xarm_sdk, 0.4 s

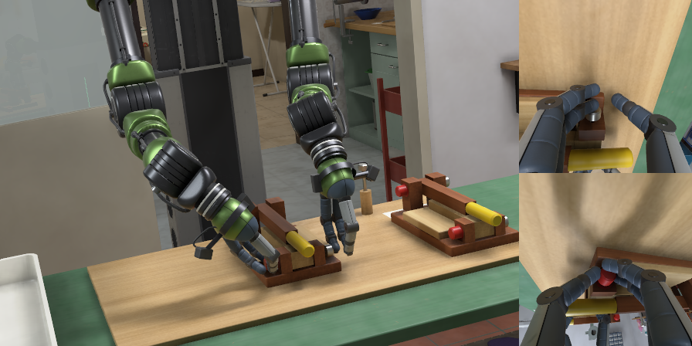R 661 -106 53, -23 48 -85, -93 -38 4, 7, tips 0 -14 145, 12 4 144, -12 17 147. L 670 38 60, 10 1 -99, 99 -1 10, 15, tips 0 16 145, 12 -16 147, -12 -16 147. Base. Camera 2006 -485 586, -93 27 -26, 30 95 -12
right.set_servo_cartesian([661.0, -106.0, 53.2, 177.3, 32.1, -69.3])
right.set_gripper_position(49)
right.move_thumb(0.0, -13.7, 144.6)
right.move_index(11.5, 4.2, 143.5)
right.move_middle(-11.5, 16.9, 146.8)
left.set_servo_cartesian([670.3, 37.6, 60.0, 174.0, -0.3, 89.7])
left.set_gripper_position(101)
left.move_thumb(0.0, 16.4, 145.3)
left.move_index(11.5, -15.7, 146.8)
left.move_middle(-11.5, -15.5, 146.8)
base.move(0.0, 0.0, 0.0)

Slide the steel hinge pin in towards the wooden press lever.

right.set_servo_cartesian([660.9, -106.0, 53.3, 177.3, 32.1, -69.3])
right.set_gripper_position(0)
right.move_thumb(0.0, -5.6, 141.5)
right.move_index(11.5, 4.5, 143.6)
right.move_middle(-11.5, 0.3, 140.1)
left.set_servo_cartesian([670.4, 30.9, 60.1, 174.0, -0.2, 89.7])
left.set_gripper_position(97)
left.move_thumb(0.0, 16.0, 145.1)
left.move_index(11.5, -15.3, 146.3)
left.move_middle(-11.5, -15.1, 146.2)
base.move(-0.1, 0.0, 0.0)
